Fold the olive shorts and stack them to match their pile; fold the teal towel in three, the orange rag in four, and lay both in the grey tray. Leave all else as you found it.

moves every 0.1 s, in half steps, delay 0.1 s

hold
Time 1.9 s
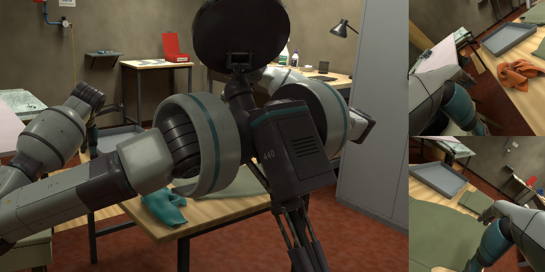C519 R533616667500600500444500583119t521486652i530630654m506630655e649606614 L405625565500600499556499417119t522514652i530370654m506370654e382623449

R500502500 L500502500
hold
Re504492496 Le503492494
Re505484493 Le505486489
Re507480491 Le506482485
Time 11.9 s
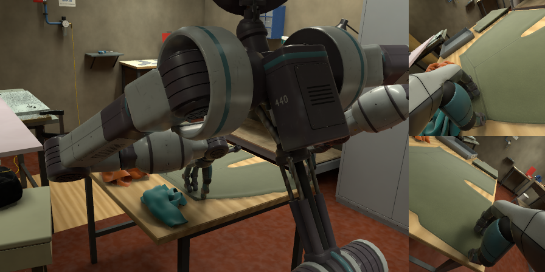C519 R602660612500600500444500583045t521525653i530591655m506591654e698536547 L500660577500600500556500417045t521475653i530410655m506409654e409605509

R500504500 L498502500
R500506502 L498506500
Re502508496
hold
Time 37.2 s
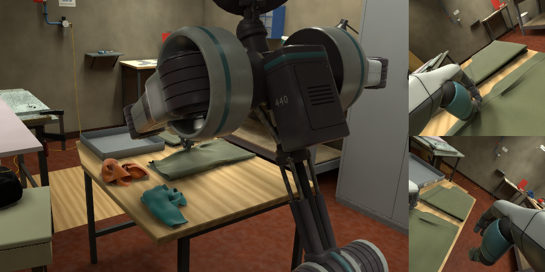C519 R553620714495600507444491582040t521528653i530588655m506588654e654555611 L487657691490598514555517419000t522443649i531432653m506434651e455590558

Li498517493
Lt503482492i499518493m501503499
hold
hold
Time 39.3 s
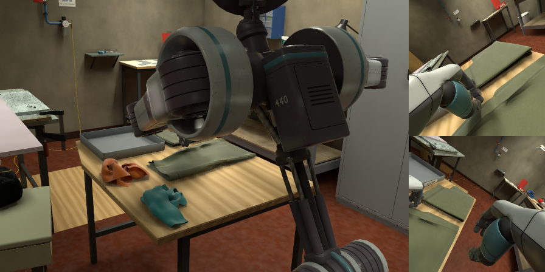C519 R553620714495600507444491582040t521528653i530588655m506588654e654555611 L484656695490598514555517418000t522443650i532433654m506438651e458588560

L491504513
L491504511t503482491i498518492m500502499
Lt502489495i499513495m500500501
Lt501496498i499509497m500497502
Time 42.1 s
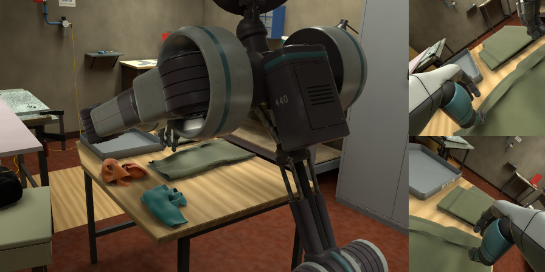C519 R512645711500600500444500583040t521528653i530588655m506588654e621570626 L468649665499600502556502417036t522470654i530414655m505414654e425588541

R477532490 L500514496
R487532495 L502524498
R496532496 L502530500e506508501
R500532500 L502532500
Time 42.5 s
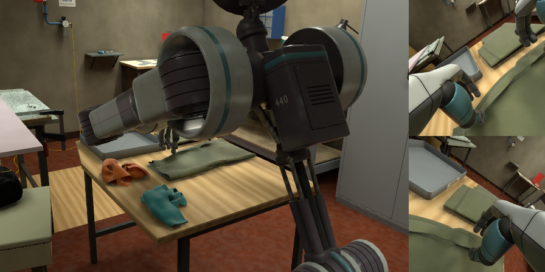C519 R507652708501600500444500583040t521528653i530588655m506588654e617573626 L468652664500600500556500417036t522470654i530414655m505414654e425590540

R500528500 L500526500
R500520500 L500518498
hold
L500500500
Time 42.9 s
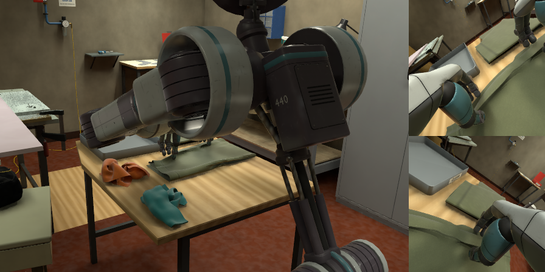C519 R507657708500600500444500583040t521528653i530588655m506588654e616576626 L468657664500600500556500417036t522470654i530414655m505414654e426592540

hold
hold
R500508500 L500508500
R500516500 L500514500
R500514500 L500512500
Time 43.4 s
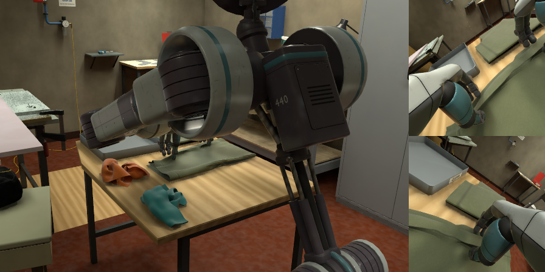C519 R507658708500600500444500583040t521528653i530588655m506588654e616576626 L468658664500600500556500417036t522470654i530414655m505414654e426592540

hold
hold
hold
Rt500503500i500497500m500497500 Lt500497500i500503500m500503500
Rt501506499i500496499m500498499 Lt500494499i500504499m501502500
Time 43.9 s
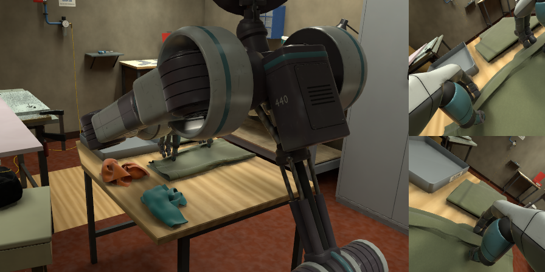C519 R507660708500600500444500583040t521528653i530588655m506588654e615577626 L468659664500600500556500417036t522470654i530414655m505414654e427593540

R498500500t500501500i500499500m500499500 Lt500498500i500502500
Rt500502500i500499500m500499500 Lt500498500i500502500
Rt501508498i500495499m500497499 Lt500495499i500503500m500502500
Rt501515497i500490498m500495499 Lt501491498i500506499m500503499
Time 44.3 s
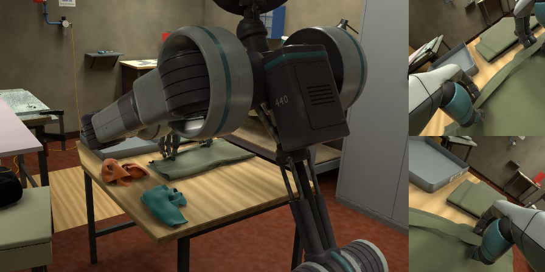C519 R507660708500600500444500583034t521531653i530585654m506586654e615577626 L468659664500600500556500417030t522467653i530417655m506416654e427593540

R500500502t502520495i500487497m500493498 Lt501486497i499509498m500505499
Rt502523493i500485496m500491498 L500500502t501486496i499509497m500506498
R498500502t502519493i500487496m500491498 L498500502t501482494i500512496m500508498
R498500502t501511496 Lt501485495i500510497m500507498
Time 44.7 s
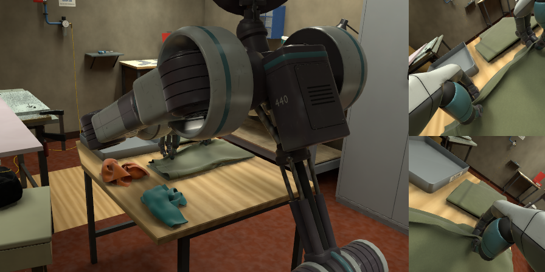C519 R507660709500600500444500583003t523552648i530572651m506579652e615577626 L468659664500600500556500417009t523453650i529426652m506421653e427593540

Rt501512495i499489496m500495499 Lt502485495i500510497m500506499
R500500502t501511496i499489497 Lt502485494i500512496m500505499
Rt501513495i499487496m500496499 L500500502t502484494i500513496m500505499
R498500502t502515494i500486495m501496499 Lt502484493i499515495m500505499
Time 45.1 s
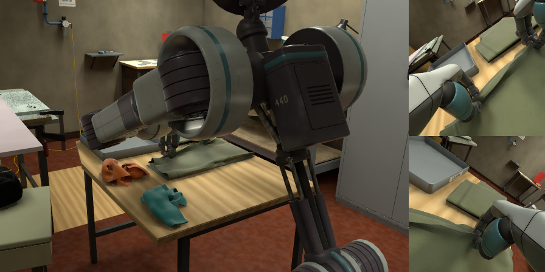C519 R506660709500600500444500583000t523554648i529572652m506572651e614577626 L467659664500600500556500417000t523447649i530428652m506428652e427593540

R498500502t502516494i500485495m501495499 Lt502483493
R498500502i500484495 L498500500t502481492i499516494m500505499
Rt502517493m500495499 Lt502480492i500517494
R498500502t502518493i499483494m500495499 L498500502
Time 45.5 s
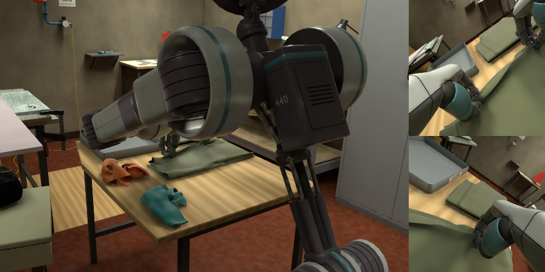C519 R506660709500600500444500583000t523554649i530571653m506570651e614577626 L467659664500600500556500417000t523447650i529429653m506431652e427593540

Rt502519492i499483493m500495498 Lt502479491i499518493m500505498
Rt502520492i499482493m500494498 Li499519493
Lt502478490
hold
Rt503521491i501481492m500494497 Lm501504498
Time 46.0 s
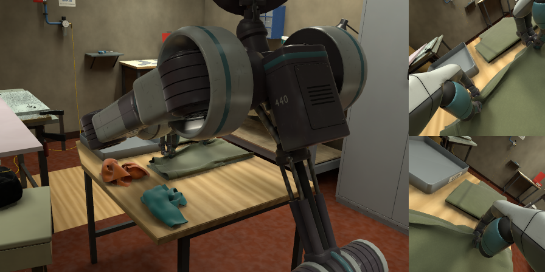C519 R506660710500600500444500583000t522553650i528571654m506569652e614577626 L467659665500600500556500417000t523447650i531430654m506433652e427593540

Li498519492
Ri500480492
hold
Rm501493498
hold
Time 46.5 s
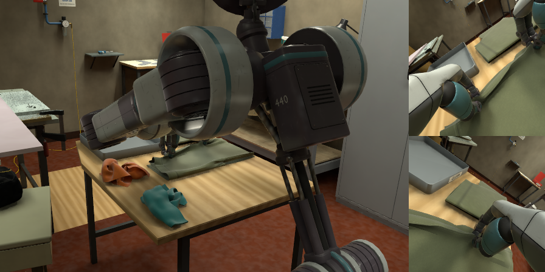C519 R506660710500600500444500583000t522554650i530570654m506568653e614577626 L467659665500600500556500417000t522447650i530430654m506433652e427593540

hold
Rt503522491
R500494500i499480492 L500496500
R502484498t503522490m500493497 L502488498498500500500
R504474498498500500500 L502478496
R504468496t502523490 L504472496
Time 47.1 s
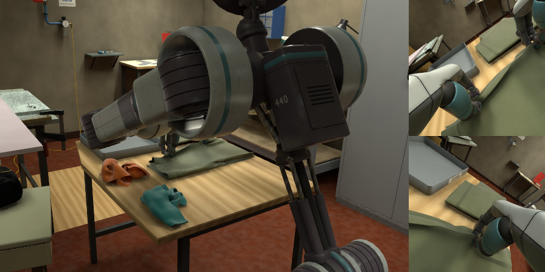C519 R506658709500600500444500583000t523554651i531570654m506568653e614576626 L467658664500600499556500417000t522447650i530430654m506433652e427592540

R503464494498500498500 L503470494498500498500e490482503
R503462494 L504468496
R504462496498500498500i497479491m501493496 L504468496498500498500
R504462496 L505472493
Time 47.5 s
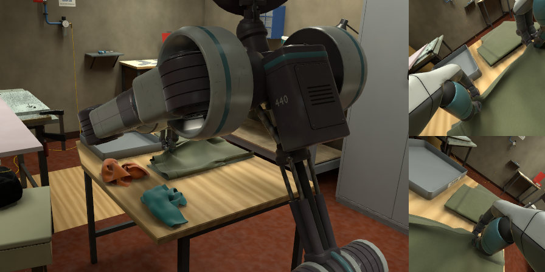C519 R507650708501600499444502583000t523554651i531570655m505567653e616573626 L468651663501600499556498417000t522447650i530430654m506433652e425589541

R503466494498500498500 L504472496498500498500
R504472496 L502474496
R502480498 L502482498
R500490498498500500500 L502494498498500500500
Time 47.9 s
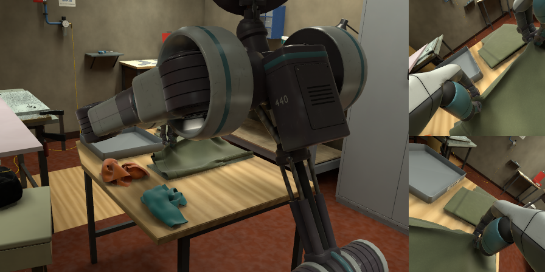C519 R508643707502600498444503583000t521554651i528571655m506567653e618570626 L469646662502600498556497417000t522447650i530430654m506433652e424587541

L500500500
hold
hold
hold
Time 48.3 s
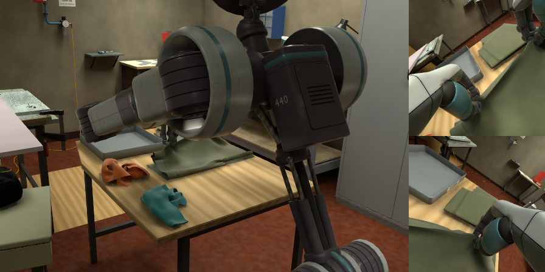C519 R508643707502600497444504583000t521554651i528571655m506567653e618570627 L469645662502600497556496417000t522447650i530430654m506433652e424587541

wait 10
R503488494 L503492494
R509476487 L509486487
R514466482500500498500 L510480485e492488499
R516464480498500498500 L512478483498500498500
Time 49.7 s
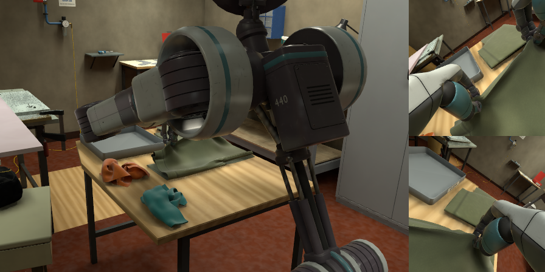C519 R509640705502600497444504583000t521554651i528571655m506567653e620569626 L470644660502600497556497417000t522447650i530430654m506433652e423587540

R516462478 L512476481
R517462474 L516478478496500498500
R519460472498500498500 L516476478
R521456470 L520472476498500498500
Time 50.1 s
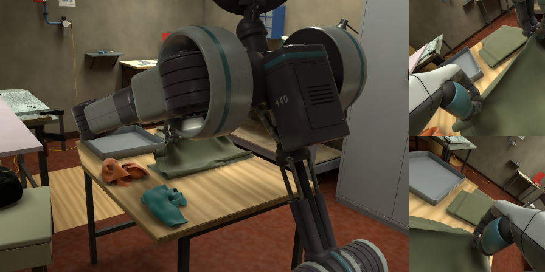C519 R512632700503600496444504583000t521554651i528571655m506567653e626565625 L473639656503600495556495417000t522447650i530430654m506433652e421585540

R523456467496500498500 L517472474498500498500
R524456465496500498500 L519470472496500498500
R526456463496500498500 L519470472e490486499
R528454461e535472488 L521470472498500498500e490486499
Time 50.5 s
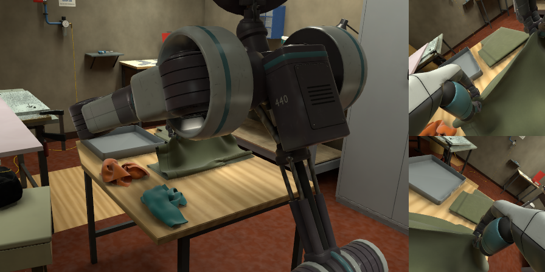C519 R517622693504600495444506583000t521554651i528571655m506567653e633561623 L477633650504600494556493417000t522447650i530430654m506433652e420584539

R528454459496500498500 L521470470498500498500e492490499
R530454459 L521470470496500498500e496492498
R530458459496500496500 L523472469496500498500e496492500
R530460457 L523474469496500498500e496492500
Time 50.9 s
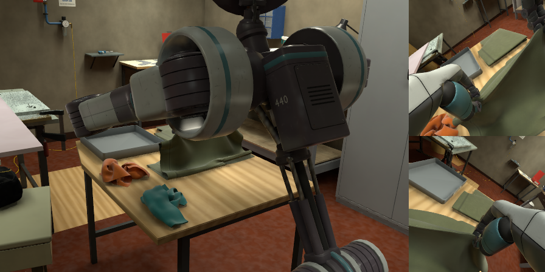C519 R523613684504600494444508583000t521554651i528571655m506567653e641556620 L481626644505600493556492417000t522447650i530430654m506433652e418582538

R532468456 L523480467496500498500e496496498
R532468456496500498500 L521480470
R532474456 L521484470496500498500
R528478457496500498500 L521486470
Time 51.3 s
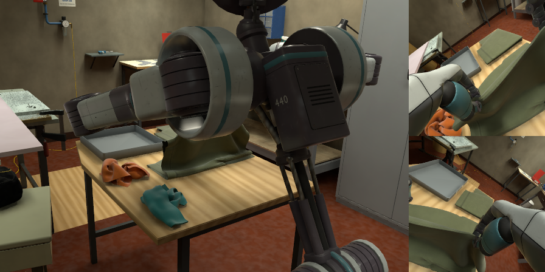C519 R530606675506599492444510582000t521554651i528571655m506567653e648552615 L486622637506599492556490417000t522447650i530430654m506433652e417581538

R528482459 L521488472498500498500
R528482461496498496500 L519490472498500498500
R526486463 L519492472496500498500
R525488467 L517494474e500496502
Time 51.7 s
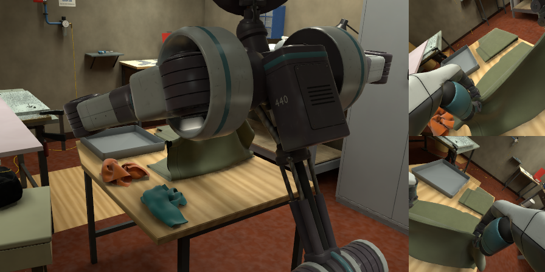C519 R536602666507599490444512582000t521554651i528571655m506567653e655550611 L490619631507599490555488418000t522447650i530430654m506433652e416581537

R521490470498500498500 L516496478e500496502
R519492474 L514496480498500498500
R510496483
L502500496
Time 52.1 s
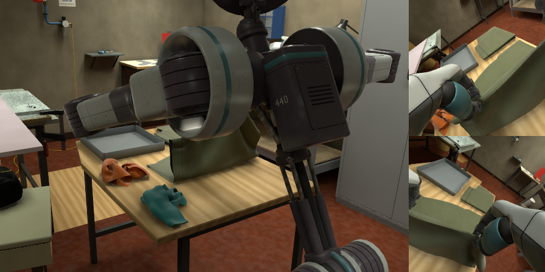C519 R540600660508599489444513582000t521554651i528571655m506567653e660548607 L494618626508599489555486418000t522447650i530430654m506433652e416582537

hold
hold
hold
hold
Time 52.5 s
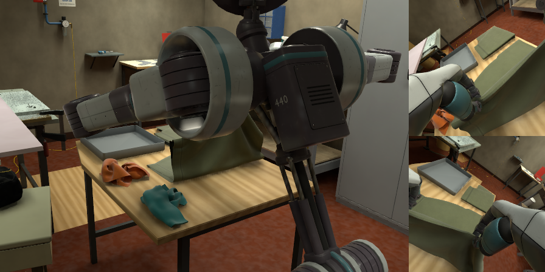C519 R540600659508599489444514582000t521554651i528571655m506567653e660548607 L493618626508599488555486418000t522447650i530430654m506433652e416582537

hold
hold
hold
hold
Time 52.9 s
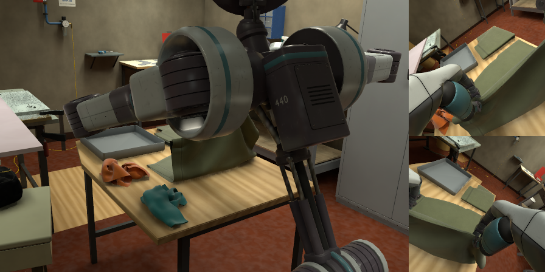C519 R540600659508599489444514582000t521554651i528571655m506567653e660548607 L494618626508599488555486418000t522447650i530430654m506433652e416582537

hold
hold
hold
hold
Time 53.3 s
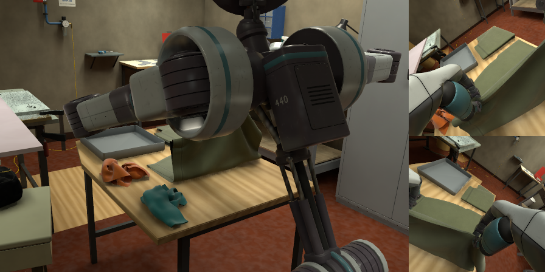C519 R540600659508599489444514582000t521554651i528571655m506567653e660548607 L494618626508599488555486418000t522447650i530430654m506433652e416582537

hold
hold
hold
hold
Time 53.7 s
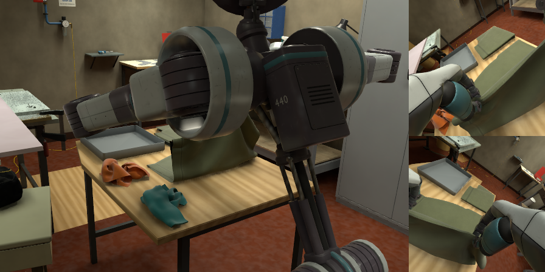C519 R540600659508599489444514582000t521554651i528571655m506567653e660548607 L494618626508599488555486418000t522447650i530430654m506433652e416582537

hold
hold
hold
hold
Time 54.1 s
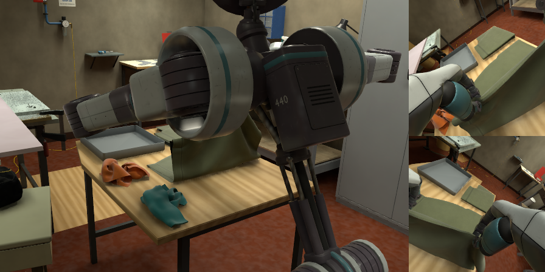C519 R540600659508599489444514582000t521554651i528571655m506567653e660548607 L494618626508599488555486418000t522447650i530430654m506433652e416582537

hold
hold
hold
hold
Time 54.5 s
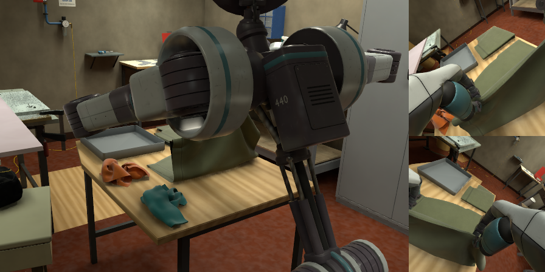C519 R540600659508599489444514582000t521554651i528571655m506567653e660548607 L494618626508599488555486418000t522447650i530430654m506433652e416582537

hold
hold
hold
hold
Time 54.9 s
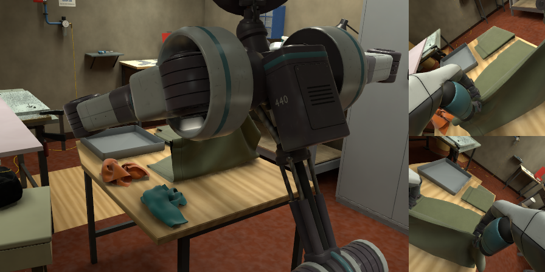C519 R540600659508599489444514582000t521554651i528571655m506567653e660548607 L494618626508599488555486418000t522447650i530430654m506433652e416582537

hold
R493500513498500500500 L495500509
R486502524496500498500 L490502517498500498500
R479504532 L486504524496500498500
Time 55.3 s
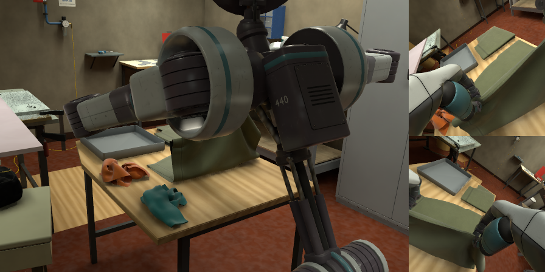C519 R539600661508599488444514582000t521554651i528571655m506567653e660548607 L493618627508599488555486418000t522447650i530430654m506433652e416582537

R478506537498500496500 L484506524496498498500
R478506539498502496500 L485504526498500498500
R474508539496500498500e463504526 L485506528498500496500
R474510541496500498500 L483506530498500496500
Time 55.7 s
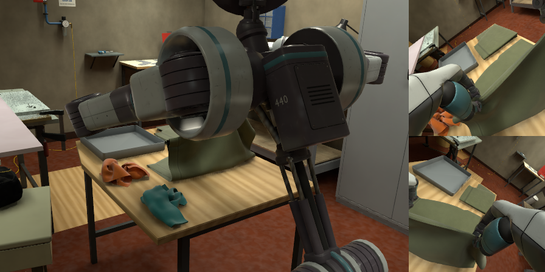C519 R535602668510598485445518581000t521554651i528571655m506567653e653550613 L490619632509598485555483418000t522447650i530430654m506433652e417581538

R472514543498500496500 L481510530496500498500
R473518545498500496500 L481512530496500498500e505492510
R473518547496500496500 L479512532496500496500e505492510
R473518547496500496500 L479512532496500496500e507496509
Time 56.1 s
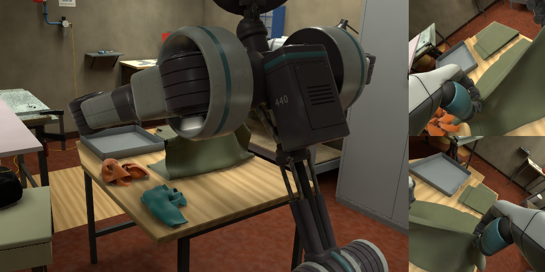C519 R529605678512598482445522581000t521554651i528571655m506567653e644552618 L486622638511598482555478419000t522447650i530430654m506433652e419580540

R471518545498500496500 L481512532496500496500e509498509
R472522543496500496500 L481516532496500496500
R474526543496500496500 L479516532496500496500
R474532543496500496500 L481520532496500496500
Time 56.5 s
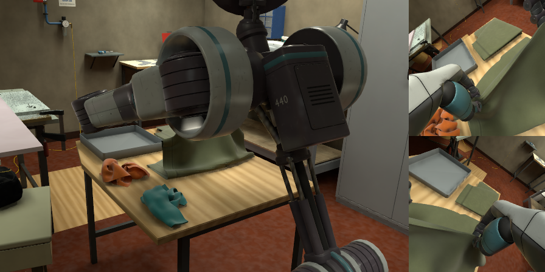C519 R523609687515596478446527579000t521554651i528571655m506567653e633554624 L482625645514596478554473420000t522447650i530430654m506433652e421580542

R474534543496500496500 L481522530496498496500
R476536541495500494500 L483524530495498494500
R478538539495500494500 L483524528495500494500
R480538534496500496500 L483524526494500497500
